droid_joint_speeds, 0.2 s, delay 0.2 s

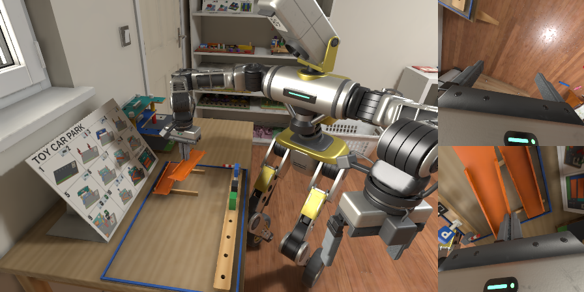R joints 77 59 -77 112 -94 96 31, 403 -253 101, -3 -1 -100, 37 -93 0, 3. L joints 109 46 -97 66 99 -101 69, 531 348 240, 0 0 -100, -75 66 0, 110. Torso joints 288. Base. Camera 901 355 613, -64 -57 -51, -67 74 2

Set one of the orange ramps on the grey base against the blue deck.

[0.07, 0.24, 0.12, -0.01, 0.26, 0.18, 0.76, 1.00, 0.00, 0.00, 0.00, 0.00, 0.00, 0.00, 0.00, 0.00, 0.000, 0.000, 0.000, 0.00]
